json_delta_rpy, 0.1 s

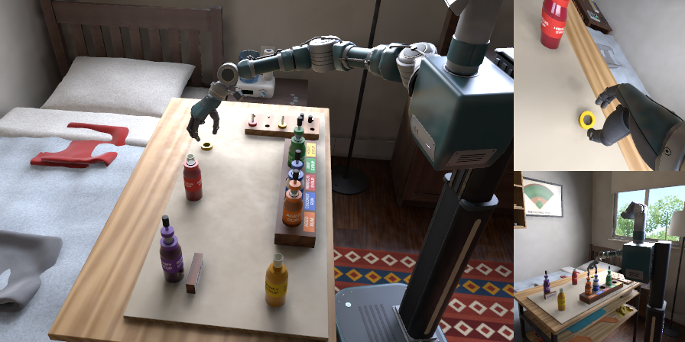R 633 -434 69, -1 0 -100, 91 41 -1, 51, tips 15 14 124, 24 80 125, 6 80 125, -10 40 66, -22 39 60. Base. Camera 630 845 934, -11 -77 -63, -99 13 2

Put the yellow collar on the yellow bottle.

{"arm": {"position": {"x": -0.4, "y": 0.4, "z": -4.0}}}
